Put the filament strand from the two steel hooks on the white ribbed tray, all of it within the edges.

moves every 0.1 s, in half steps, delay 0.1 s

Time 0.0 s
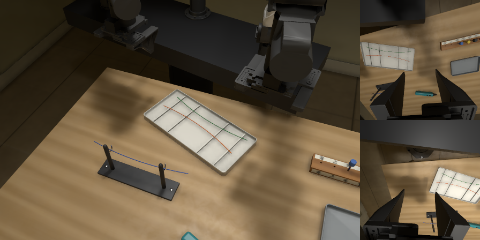C548 R465629437500600500584500446075 L544618374500600500583500445075

hold
L481504493499484502500
L449508482497460509500
L411514471498434513500
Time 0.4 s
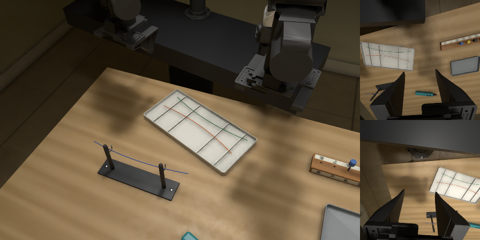C548 R465629437500600500584500446075 L544618374500600500584500446075

L372520458497412518494
L342524448498398521500
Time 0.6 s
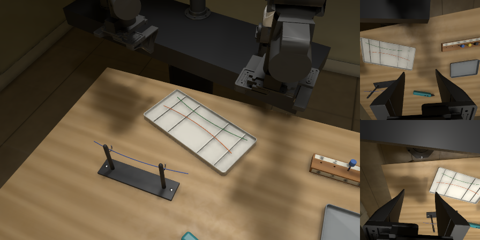C548 R465629437500600500584500446075 L540618374498600500590501457069

L327526447497388524491
L325526447499384525500
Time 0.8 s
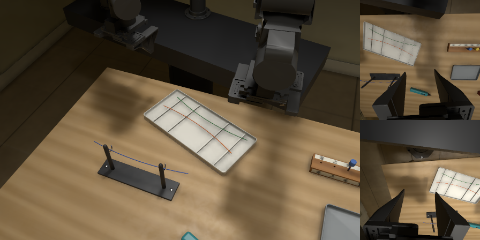C548 R465629437500600500584500446075 L530620371495600499597504475060

L324524445499380525491
L324522443501380525500
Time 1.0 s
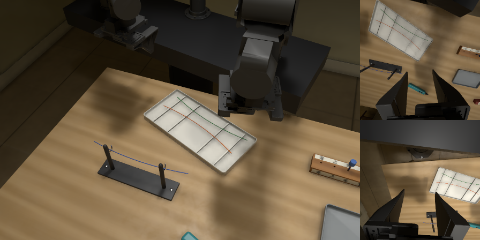C548 R465629437500600500584500446075 L520622369492600498600508498051

L325522441501380525491
L327522440501380523500
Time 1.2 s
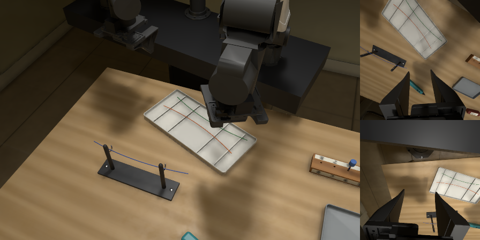C548 R465629437500600500584500446075 L509624366489599496597512522042

L333524440498380521491
L336526442498380521500
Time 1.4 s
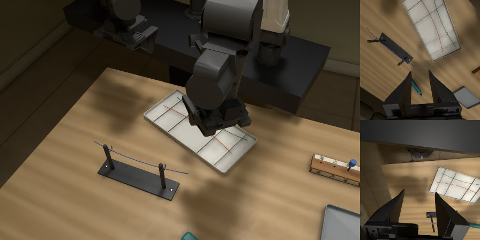C548 R465629437500600500584500446075 L498626364486599493589516544033

L339526441498380520497
L340530443498388520500
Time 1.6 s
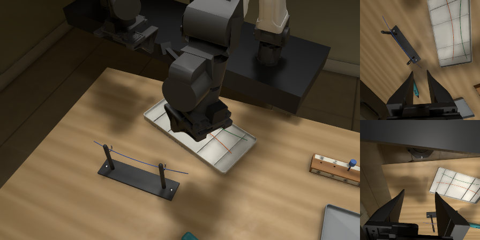C548 R465629437500600500584500446075 L488628362484598490575518563030

L341534444496402520500
L361552455495426516500
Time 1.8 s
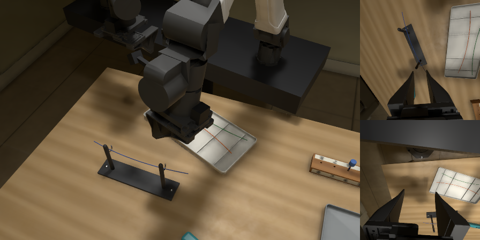C548 R465629437500600500584500446075 L477630360484598487558520579030

L396580474497454509500
L440594489499476502500
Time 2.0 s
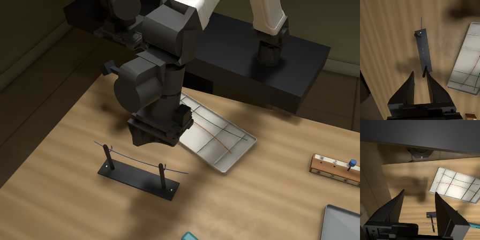C548 R465629437500600500584500446075 L467633358483597484545522587030

L480594502503488497500
L502578506505492494500
